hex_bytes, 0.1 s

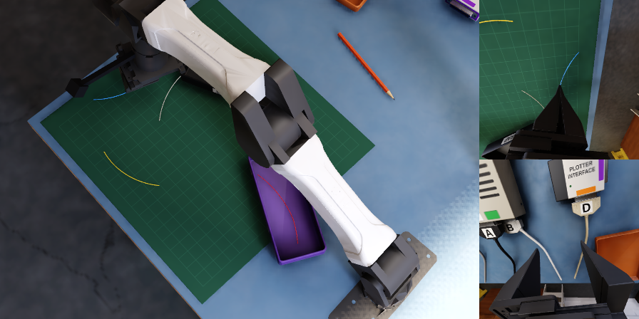R 395 919 845, 6 100 2, -65 5 -76, 75. L -196 1004 522, -10 99 5, -44 -9 90, 0. Camera 1032, 0 93 36, 100 0 0

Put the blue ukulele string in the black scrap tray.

8008008008008008000007EE7BF7677F08037FBFFF
